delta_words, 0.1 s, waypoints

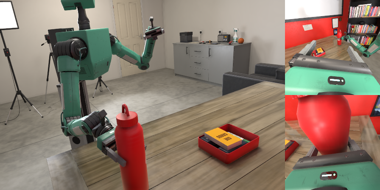R -67 400 575, 73 30 -62, -65 1 -76, 89. L 67 70 1357, -2 7 -100, -97 24 4, 110. Camera 576, -3 32 95, 100 9 0

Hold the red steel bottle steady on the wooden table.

R right 3 up 2 away 11 tipaway 0 close 10 L left 1 down 4 near 20 tipright 6
